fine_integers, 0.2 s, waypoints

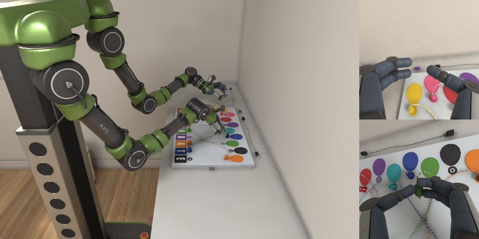R 585 224 950, 57 15 -81, 1 -99 -17, 6, tips 0 -15 129, 12 5 131, -12 12 130. L 644 526 1008, 93 9 -34, 0 -97 -25, 25, tips 0 22 130, 12 -20 130, -12 -21 130. Base. Camera 425 -863 1629, -4 87 -50, 100 3 -3
58516,22408,95019,-28382,667,-8867,582,0,-1453,12858,1151,456,13089,-1152,1224,13047,64407,52591,100828,-24074,2078,-16608,2502,0,2170,12962,1151,-2019,13043,-1151,-2066,13038,0,0,0

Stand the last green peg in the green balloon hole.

58431,22641,95343,-27231,-1348,-11198,289,0,-1324,12818,1152,244,12966,-1151,1108,13001,64415,52584,100828,-24076,2076,-16604,2554,0,2167,12966,1151,-2006,13049,-1152,-2052,13027,-1,11,2
